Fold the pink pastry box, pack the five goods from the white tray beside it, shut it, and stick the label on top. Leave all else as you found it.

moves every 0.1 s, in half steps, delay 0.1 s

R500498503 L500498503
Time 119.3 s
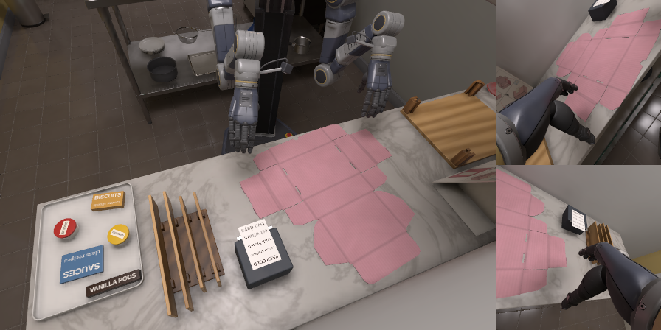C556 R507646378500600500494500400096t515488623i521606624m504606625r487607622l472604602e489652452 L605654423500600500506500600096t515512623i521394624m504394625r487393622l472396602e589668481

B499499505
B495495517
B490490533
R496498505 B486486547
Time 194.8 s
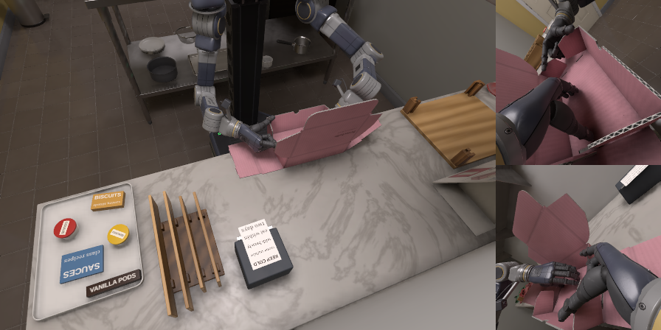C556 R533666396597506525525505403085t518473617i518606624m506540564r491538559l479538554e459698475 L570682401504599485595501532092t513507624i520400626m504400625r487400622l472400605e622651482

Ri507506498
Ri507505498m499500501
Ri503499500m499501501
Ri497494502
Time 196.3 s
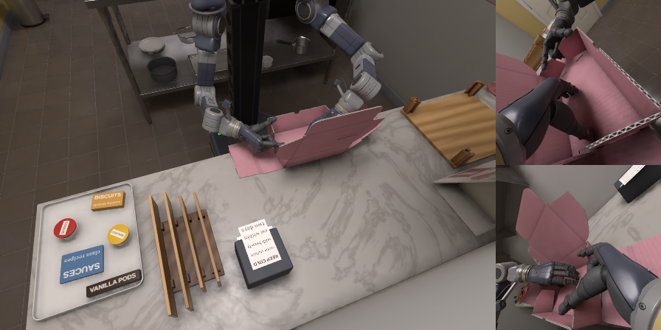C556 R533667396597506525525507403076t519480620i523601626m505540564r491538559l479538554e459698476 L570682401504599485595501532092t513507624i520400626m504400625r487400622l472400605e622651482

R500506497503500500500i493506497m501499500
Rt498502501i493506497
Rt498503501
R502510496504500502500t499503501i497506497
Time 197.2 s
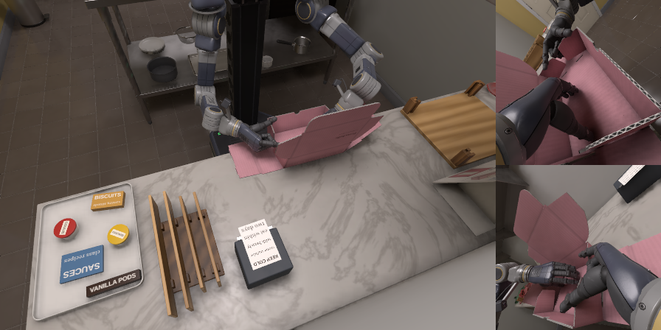C556 R533666396597506525524507403073t517483621i519601625m506539564r491538559l479538554e459698476 L570682402504599485595501532092t513507624i519400626m504400625r487400622l472400605e622651482

Ri506506498
R502510496i507506498
Ri503506498
Ri498506498
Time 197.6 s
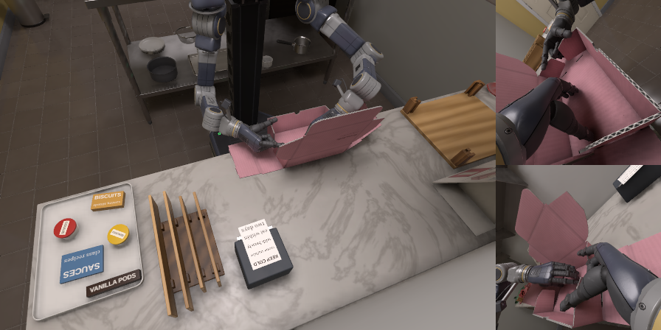C556 R533667396597506525524508403072t518485622i525603625m505540564r491538559l479538554e459698476 L570682401504599485595501532092t513507624i520400626m504400625r487400622l472400605e622651482

Ri493506497
hold
hold
hold
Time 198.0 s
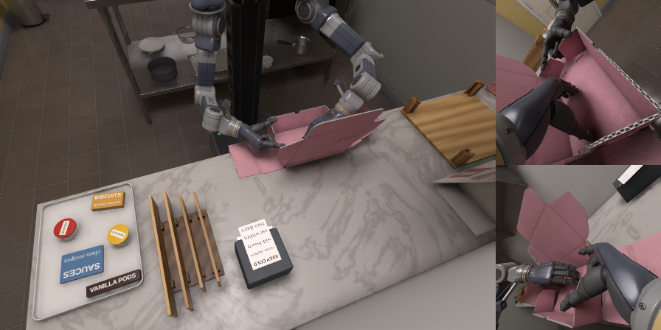C556 R533667396597506525525508403073t517485622i523606624m505540564r491538559l479538554e459698476 L570682401504599485595501532092t513507624i519400626m504400625r487400622l472400605e622651482

hold
Ri498501500
Ri497501500m500500501
Rt498501500m501501504r499500502l500500501
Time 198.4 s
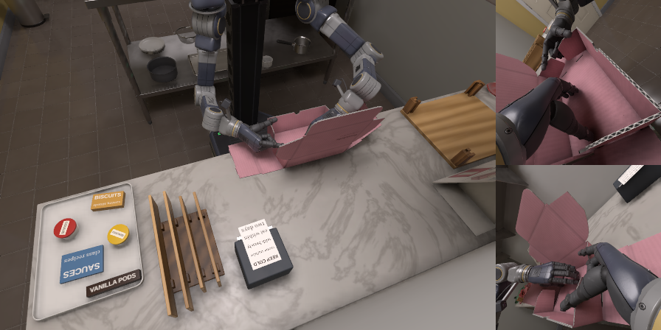C556 R533667396597506525524508403073t517485622i522604625m505540564r491538559l479538554e459698476 L570682401504599485595501532092t513507624i519400626m504400625r487400622l472400605e622651482

Rt498502501i495502499m501501506r500500504
Rt498503501m500503507r500502506l500501504
Rm500503507
Rm500503506
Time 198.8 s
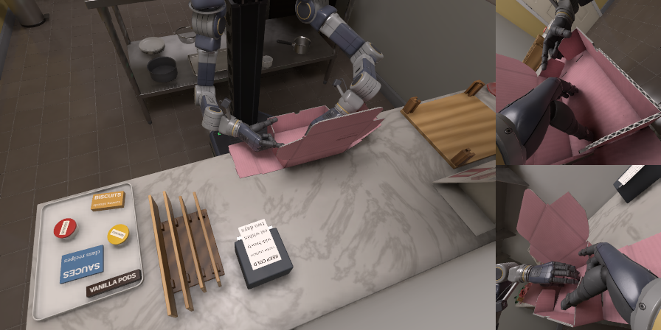C556 R533666396597506525524507403071t516487623i521605624m506541568r491539563l479538557e459698476 L569682402504599485595501532092t513507624i519400626m504400625r487400622l472400605e622651482

Ri496501499m501503506r500501502l500500501
Ri495500499l500500501
Rt499506501i494495501
R508510494t499512501i496489500
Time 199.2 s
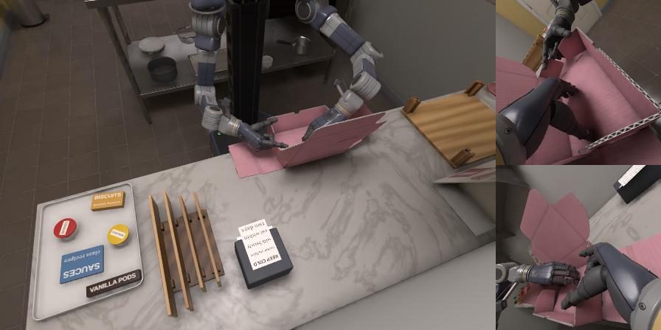C556 R533666396597506524524507403069t516488623i518603625m506541572r491540566l479539559e459698476 L569682402504599485595501532092t513507624i519400626m503400625r487400622l472400605e622651482

R511508495503498500500t499508501i497496500
R511510495t499506500i498498499
R510512493t499503501i498500500m500502502
Rt500515501i499486501m500502500r499500498l500501499
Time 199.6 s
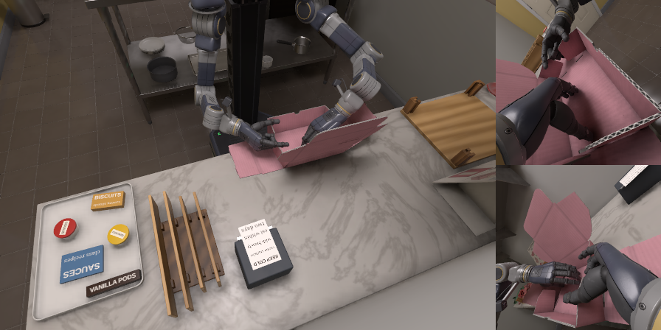C556 R534666396597507524524506403056t516498624i517596626m507542573r491540566l479539559e459698476 L569682402504599485595501532092t513507624i519400626m503400625r487400622l472400605e622651482

R505514494504498499500t500526500i499475500m500501498r499500497l501500497
Rt500525499i499476499m500500497l501501497
R504512492502498499500t500515498i499487498m500500497r500500497
R504510492t499499500i499503500m500500497r500500497l501501498
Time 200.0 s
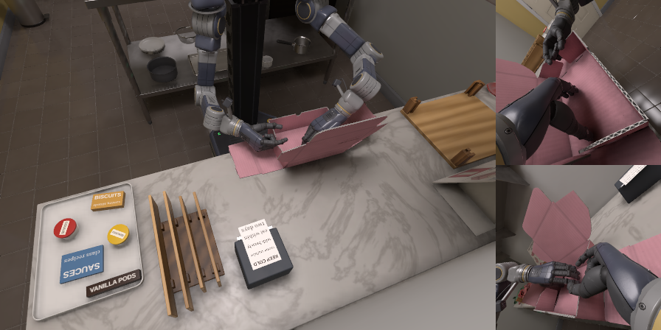C556 R534666396597506524524507403024t516519625i517574626m507542569r490540564l479539557e459698476 L569682402504599485595501532092t513507624i519400626m503400625r487400622l472400605e622651482

Rt499490501i498511501m500501498l500500498
Rt498486501i498515501m500501498r500500497l500500498
R505510494t499488500i498514500m500501499l500500498
Rt498491499i498511499m500502500r500501498l500501498
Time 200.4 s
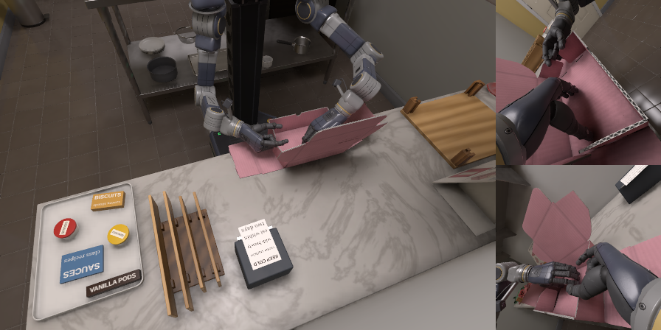C556 R534666396597506525524506403033t517513625i517580627m507542565r490540560l479540554e459698476 L570682402504599485595501532092t513507624i519400626m503400625r487400622l472400605e622651482

Rt498493499i498508499m500502502l500501500
Rm500501503r500501501l500500502
Rt498496500i499505499m500500504r500500503
Rm500500504l501499503
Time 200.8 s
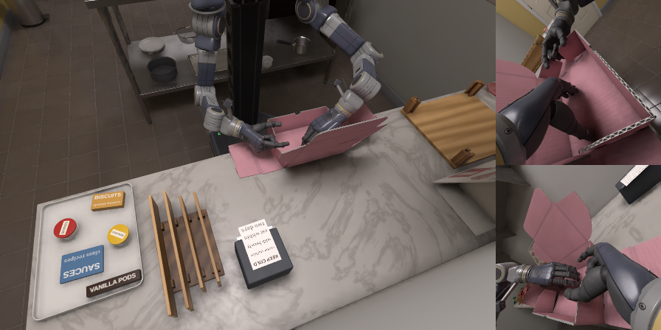C556 R534666395597506524524505403045t517505625i516588626m507544567r490541560l478540554e459698475 L569682402504599485595501532092t513507624i519400626m503400625r487400622l472400605e622651482

Rm500500502
R502504496t497497500i498503500m500500502r500500502
R498492497504498499500t497491500i498509500m500500502r500500502l500500502
R490482490506496498500t498487499i499514499m500499503r500500502e483492480
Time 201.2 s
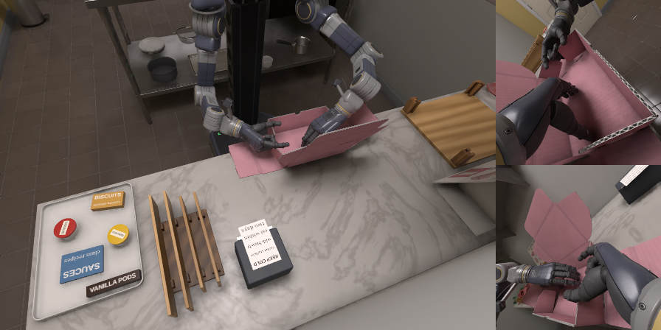C556 R534666395597506524524506403049t517503625i517590626m507543569r490541562l479540556e459698475 L569682402504599485595501532092t513507624i519400626m503400625r487400622l472400605e622651482

R482478481508494494500t499488498i499512498m500501504r500500502l500500502
R479480474508492494500i500506498r500500502
R480482468508490494500l500500501
R492490464508492497500r500499501
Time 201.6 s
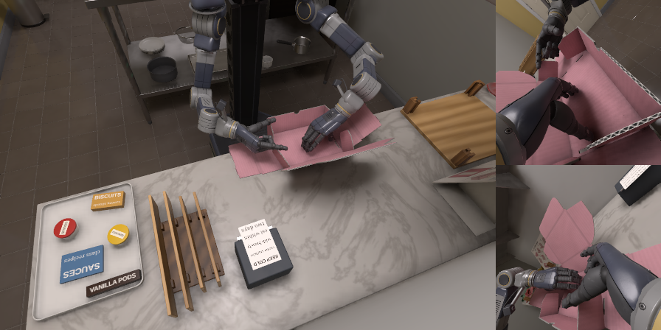C556 R530661391596502529529510405071t515489623i515605624m507544574r490541565l479540559e456696469 L570682401504599485595501532092t513507624i520400626m504400625r487400622l472400605e622651482

R506500461
R511504470
hold
hold
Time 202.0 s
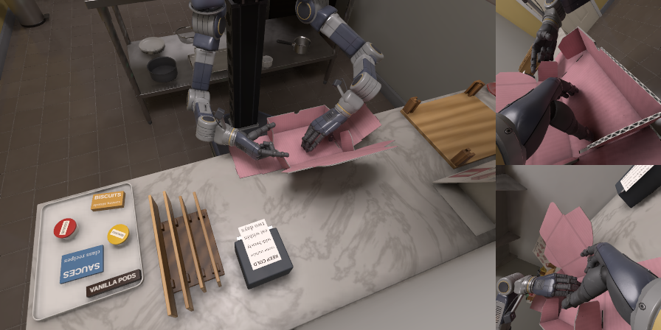C556 R531661385595500532532513406071t515488623i515605624m507544574r490540566l478540559e454692461 L570682401504599485595501532092t513507624i520400626m504400625r487400622l472400605e622651482

hold
hold
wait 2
R503512493502500496500
R503522490503502493500
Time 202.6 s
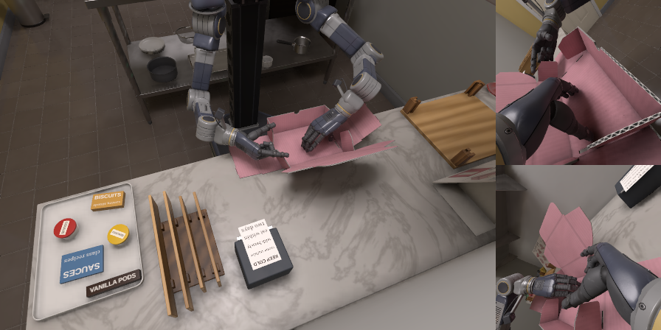C556 R531661385595500532531512406072t515488623i515605624m507544574r490540566l478540559e454692461 L570682401504599485595501532092t513507624i520400626m504400625r487400622l472400605e622651482

R503520500501502494500
R502512513
R501506522
R501504526
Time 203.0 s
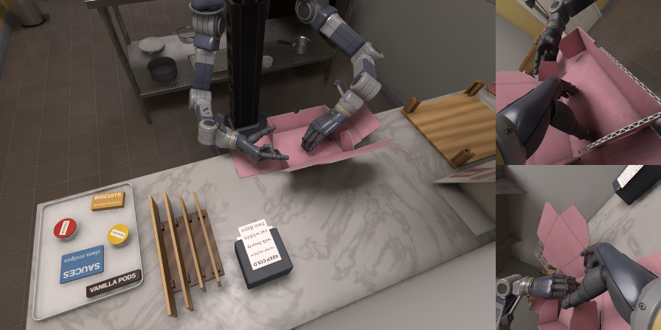C556 R531664385595496531531512406072t515488623i516606624m507544574r490540566l478540559e456694464 L570682401504599485595501532092t513507624i520400626m504400625r487400622l472400605e622651482

R501504526
R500506524i498499500
R499508523500498500500
R497510520497498500500i497499500
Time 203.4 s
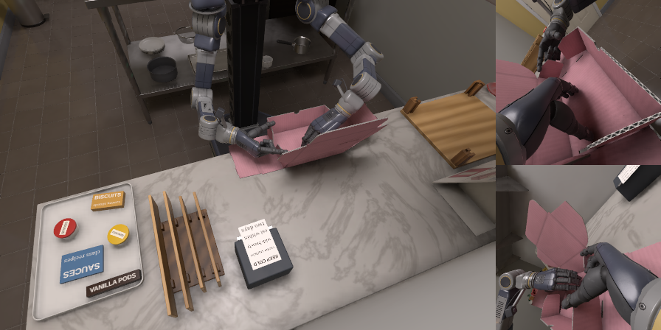C556 R531664391595497531531511406072t515488623i517606624m507544574r490540566l478540559e457696469 L570682401504599485595501532092t513507624i520400626m504400625r487400622l472400605e622651482

R497510512493500497500
R500510503490500497500
hold
R500506497
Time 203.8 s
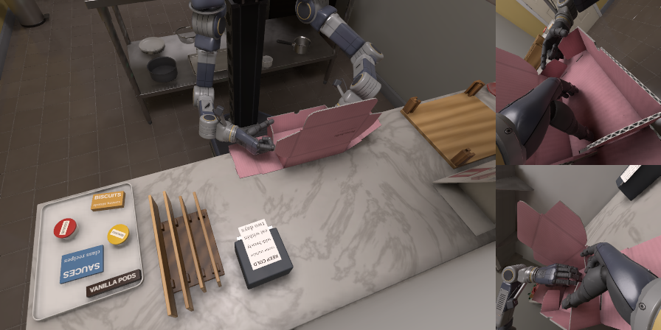C556 R531665394595497531531506405071t515488623i515605624m507544574r490540566l478540559e458697473 L570682401504599485595501532092t513507624i520400626m504400625r487400622l472400605e622651482

Ri498499500
Ri498498500
Ri498497500
Rt498500500
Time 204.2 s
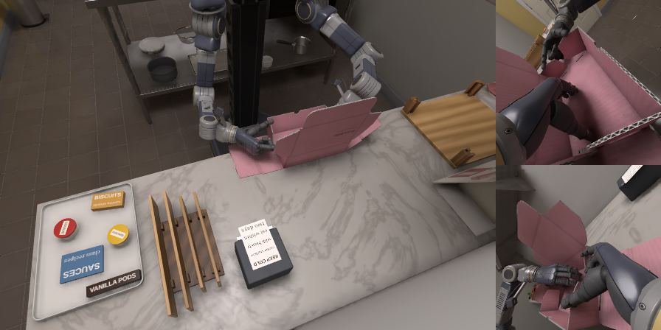C556 R531666394595497531532505405071t516488623i515604624m507544574r490540566l478540559e458697473 L570682401504599485595501532092t513507624i520400626m504400625r487400622l472400605e622651482

R500504497500500500500t498507502i499493502
R501506494497500500500t499513503i500489503m500500499r500500499
R503506493496500498500t499517503i500485503m500500497r500500497l501500497
R504506492496500498500t498517502i500484502
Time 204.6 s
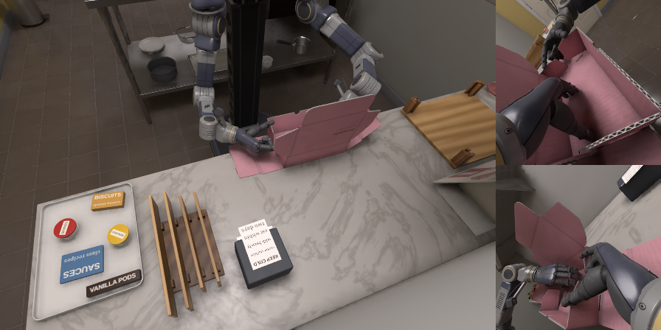C556 R531666394595497531532504405063t517493625i515597626m507544574r490540566l478540559e458697473 L570682401504599485595501532092t513507624i520400626m504400625r487400622l472400605e622651482

R503504490t498512501m500500497r500500497
R501504492497500500500t498506500i500495500m500500497r500500497l500500498
R501504494497500500500t499500500i500501500m500500497l500500498
R502504496497500500500t499496499i500505499m500500497r500500497l500501498
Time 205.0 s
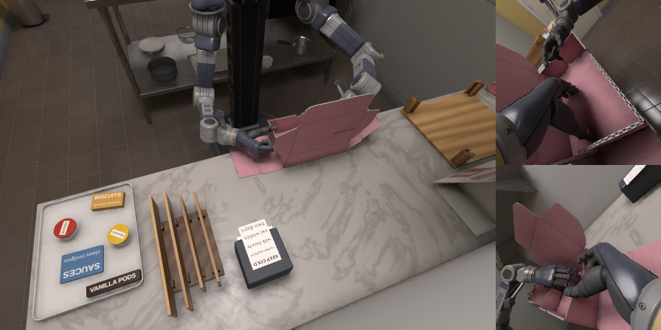C556 R531667392595496532532501405039t517509627i516582628m507544570r490540562l479540556e458697472 L570682401504599485595501532092t513507624i520400626m504400625r487400622l472400605e622651482

R502502496t498494499i499508499m500500497r500500497l500501498
Rt498493499i499508499m500500497r500501498l500501498
R500504497i499508499m500500499r500502500l500500499
Rt498495499i499506499m500500502l500500501
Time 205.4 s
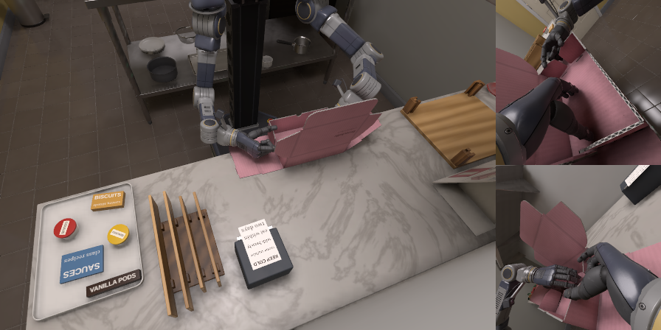C556 R531666392595496532532500405047t517504626i516588627m507544566r490540559l478541553e458697472 L570682401504599485595501532092t513507624i520400626m504400625r487400622l472400605e622651482

Rt498496499i499505499m500500503r500500503l500499503
Rm500500504
Ri498504499r500499503l501499503
Rt497497499m500500503 L503516500
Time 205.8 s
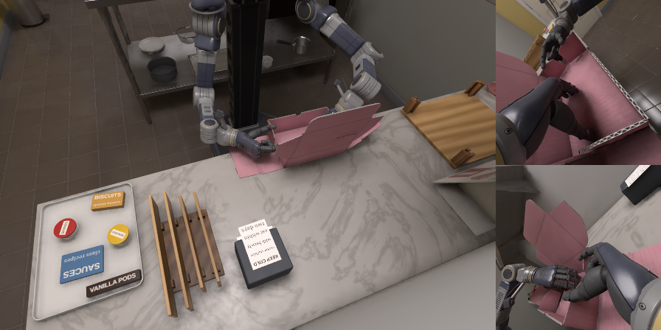C556 R531666392595496532532500405053t518500625i517593627m507544569r490541561l478540555e458697472 L570682401504599485595501532092t513507624i520400626m504400625r487400622l472400605e622651482

Rr500500502 L501488502
Rl500500501 L500454503
Rm500500501l500500501 L497424507500500500500m500501500e507458490
Ri498503499r500500501 L505412514498502504500t500507499i501498499m500498500e513456498
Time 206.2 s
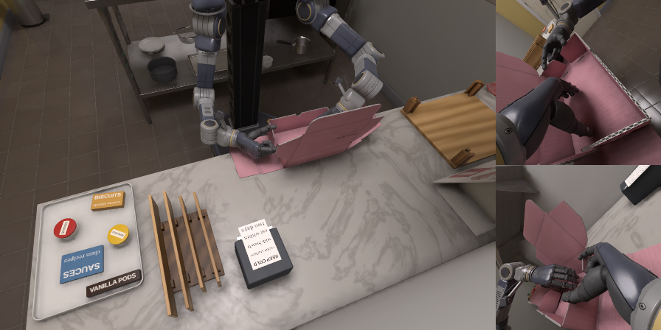C556 R531666391595496532532500405056t518498625i517593626m507544571r490540563l479539557e458697471 L570678401504599487595500532083t515500626i520402626m504402626r487400622l472400605e622649481

Rl500500501 L516410523497502507500
Rm500500501 L538420532497502510500
L564438541497502512500
L560462536498502511500
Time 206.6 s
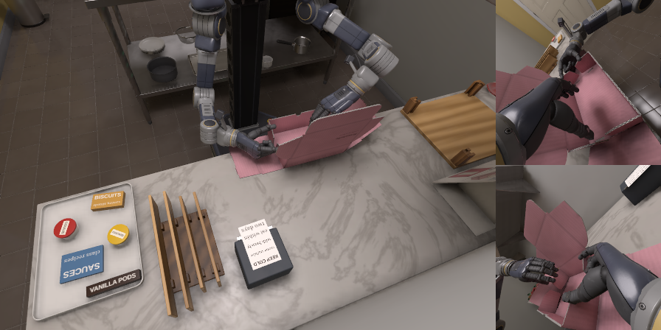C556 R531666391595496532532500405056t518498625i517595626m507544572r490541564l479539558e459697472 L572661405501599485595504531091t515506625i521400626m504400626r487400622l472400605e626641482

Rr500500501 L530484518499500506500
hold
hold
L498500501
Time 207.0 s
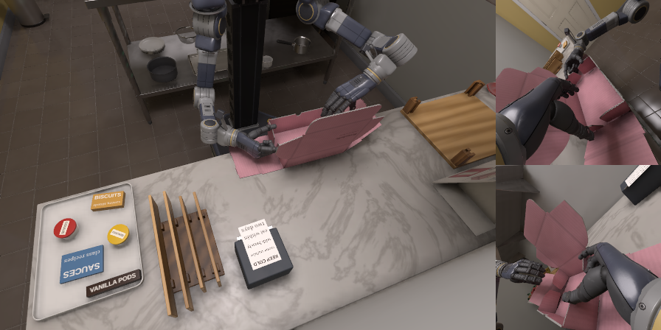C556 R531666392595497532532500405056t518498625i517595626m507544573r491540565l479539558e458697472 L582654410495598483595510530092t515507625i521400625m504400626r487400622l472400605e630642487

L500500503
Rt497501500i498497500 L506500505t500497500i500504500m500503500r500503500l500503502
Rt497507501i498492501m500500499r500500499 L542494521499502508500t500489500i500512500m500511500r500511500l500510504e515508528
Rt498513501i499486500m500500497r500500497l500500497 L581486538494502516500e527514552
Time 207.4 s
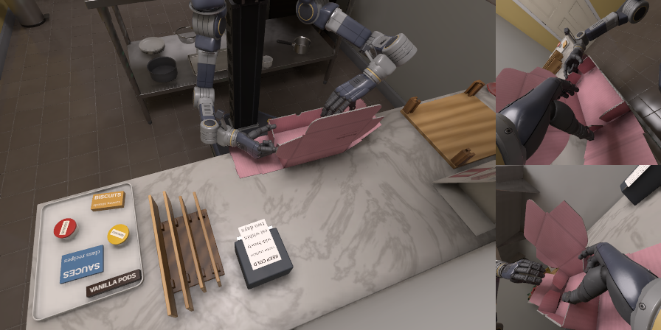C556 R531666391595496532532500405056t518498625i517595626m507544573r491540565l479539559e458697472 L581654410495598483595510530092t515507625i521400625m504400626r487400622l472400605e630642488

Rt498515501i499486500l501500497 L600484547492502520500t500491500i500511500m500511500r500511500l500507503
Rm500500497r500500497 L601484548492504520500t500491500i500511500m500512500r500511500l500508501
R500504503t498503500i499500500m500500497r499500497l501501498 L599484549494504519500t500490500i500511500m500512500r500511500l500509500
Rt498497499i499505500m500500497l500501498 L597488549495504521500t500491500i500504500m500505500r500505500l500509500e513504535
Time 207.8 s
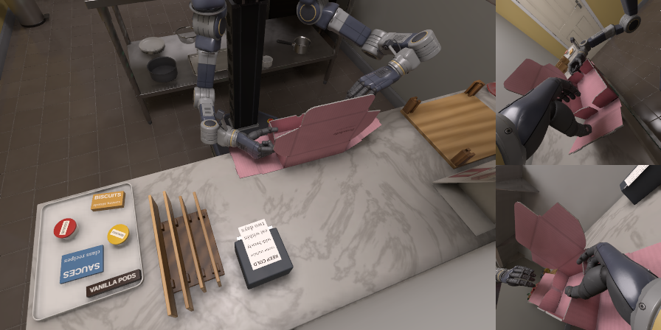C556 R532667391595497532532500405035t517512626i516580626m507544570r491540562l479539556e459697472 L601651419481596479593524527063t515494625i521416626m504415626r487414622l472412609e635646499

R498502501t498494499i499508500m500500497r500500497l500500498 L590510544495504521500t500502500r500505500e507510534
Rt498493499i499508499r500501498l500501499 L581536541494502519500t500494499i500506499m500504499e504520529
Rt497493499i499507499m499500500r500501500 L558560530494502519500t500499500i500503500m500503500
Rm500500502r500501502l500500502 L534574520496502515500t500496500
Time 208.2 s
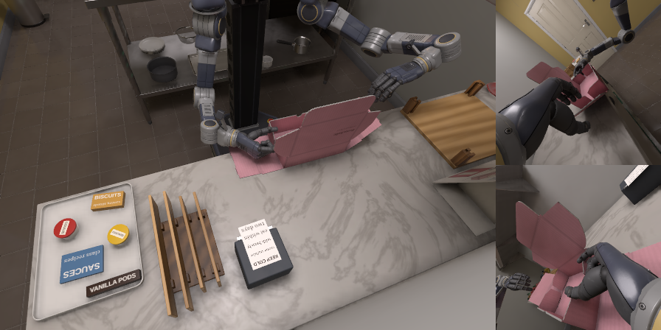C556 R531667392595497532532500405040t518509625i516585626m507544566r490541559l479540553e459697472 L621653429466591475589540523052t515488625i521422625m504421626r487422622l472421609e637650507

Rt497495500i499505500m500500503r500500503 L502576506497502510500t500493499i500503500m500502500
Rt497495500m500500504l500499503 L477564495497502507500t501484498i500508499m500505499
Rr500499502 L456540487501502504500t500499500i500499500m499500500
Ri498503499m500500503r500500502l501499502 L445516485502500503500e487522499
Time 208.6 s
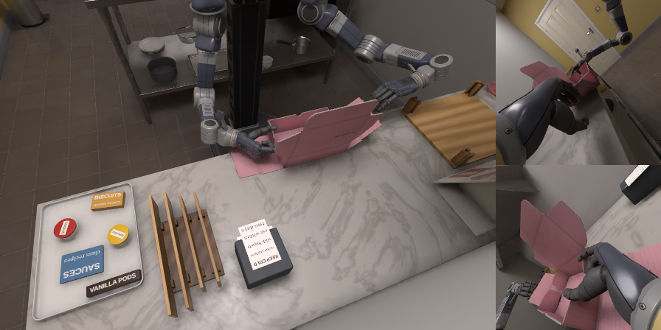C556 R532667392595497532532500405047t519505625i517589626m506544569r490541562l478540556e458697472 L623668431457586473585549521037t515478624i521428625m504425625r487423622l472421609e633659509

Rr500500502 L442502485503500505500m500497500e490516497
L444496484502500506500e490514493
Rl500500501 L445494485502500503500
Rt496497500m500500501r500500501 L451490486504500502500
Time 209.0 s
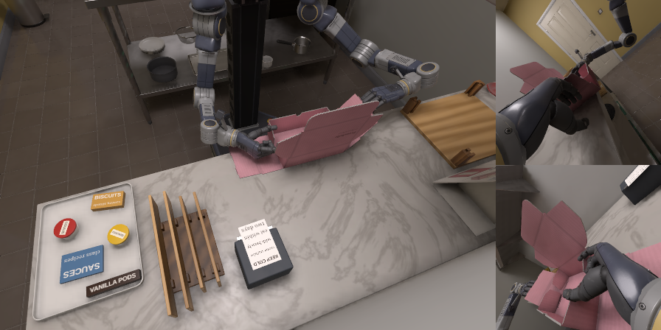C556 R531667392595497532532500405048t519504625i517590626m506544572r490541564l479539558e458697472 L611670427454585474583552521043t515482625i521424625m504424625r487423622l472421609e631664509

L453488487504500502500
L455486488504500502500
Rt496498499 L456484487504500502500
L460484489504500502500
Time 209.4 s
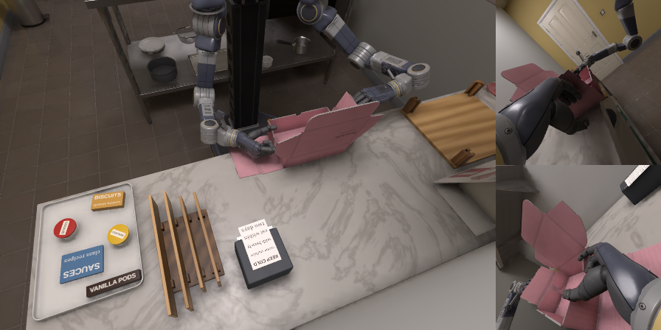C556 R531667392595497532532500405050t519503625i517590626m506544573r490541565l479539558e459697472 L602668425453585477582552523044t515482625i521424625m504424625r487423622l472421609e629665506

L474490494
L489496498501500502500
Lm499499501
hold
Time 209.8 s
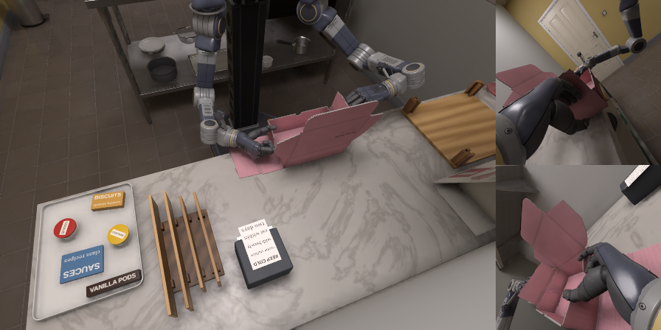C556 R531667391595497532532500405049t519503625i517590626m506544573r490541565l479539558e458697472 L595666423452585479582552524043t515482625i521424625m504424625r487423622l472421609e628666505

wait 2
Lm500499500
L500498503
hold
Lm501498500
hold
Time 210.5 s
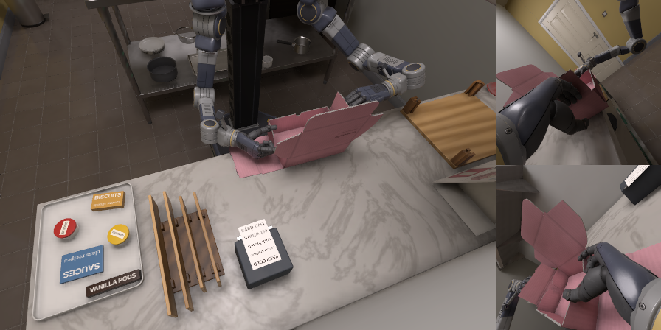C556 R531667391595497532532500405049t519503625i517590626m506544573r490541565l479539558e458697472 L595666423451585479581553524043t515482625i521424625m503424626r487423622l472421609e628666505

hold
L482496496502500499500e504492495
R498508501t496499500m500500501r500500501l500500501 L469494490503500498500
Ri498501500 L462494488504500495500
Rm500500501 L460498489508500494500
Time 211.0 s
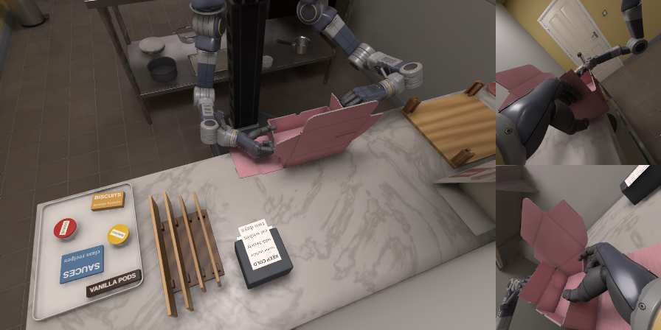C556 R531667392595497532532500405049t519503625i517590626m506544573r490541565l479539559e459697472 L591665422452586480582552525043t515482625i521424625m504424625r487423622l472421609e628665504

Rt495499499 L459500487508500494500
R500510500 L459500487507500493500
Rt495505500i498495500m500500499r500500499 L475500493505500494500m499496500
Rt495510500i498489500m500500497r500500497l501500497 L494502499504500492500i500497500
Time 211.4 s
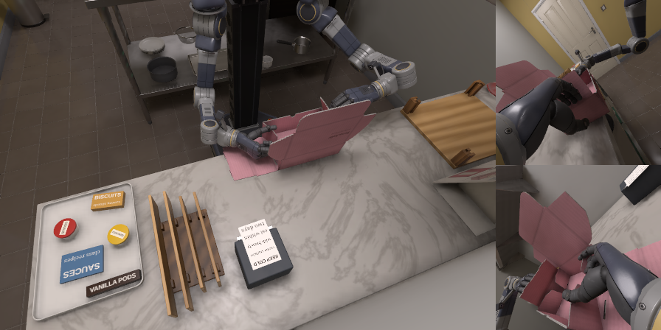C556 R531667391595497532532500405051t520502624i517593626m506544574r490541566l478539559e459697472 L584665420456589485584546528041t515482625i521426625m505426625r487423622l472421609e627663500

Rt495508500i498491500
Rt496503500i498496500m500500497r500500497 Li500497500m499494501
Rt496499500i498501500m500500497r500500497l500500498
Rt496497500i498502500m500500497l500501498 Li500497501
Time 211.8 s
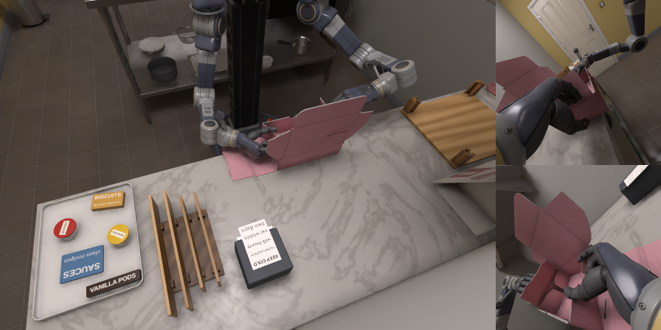C556 R531667391595497531531500405041t519509624i517586626m506544571r490541563l479539557e459697472 L585665420458590486585544528042t515482625i521425625m504426624r487423622l472421609e628662500

Rt496497500i498502500m500500499r499500499l500501499 Lm499494502
Rm500500501r499500501l500500501
Rt496498500i498501500r500500502 Lm499494501
Rt496498500m500500502r500500502l500500502
